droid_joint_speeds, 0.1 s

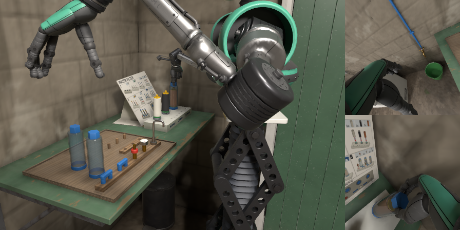R joints 4 49 37 71 8 -80 48, 297 -781 215, 1 0 -100, 0 -100 0, 31, tips 13 24 124, 24 70 125, 6 72 125, -10 40 61, -21 40 55. L joints 21 70 16 112 72 -96 15, 417 426 462, 0 0 -100, -100 0 0, 96, tips 15 12 123, 21 -106 124, 4 -106 125, -13 -107 122, -28 -104 102. Torso joints 433. Base. Camera 173 944 542, 7 -95 -30, -100 -8 1

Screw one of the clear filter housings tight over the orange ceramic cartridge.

[1.14, 0.06, -0.72, -0.94, -0.73, -0.66, 1.35, 0.83, -0.010, -0.049, 0.020, 0.005, 0.019, 0.004, -0.003, 0.013, 0.010, 0.000, 0.000, 0.000, 0.000, 0.000, 0.000, 0.00, 0.00, 0.01, 0.00, 0.00, 0.00, -0.01, 0.00, 0.000, 0.000, 0.000, 0.000, 0.000, 0.000, 0.000, 0.000, 0.000, 0.000, 0.000, 0.000, 0.000, 0.000, 0.000, 0.000, 0.000, 0.000, -0.01]
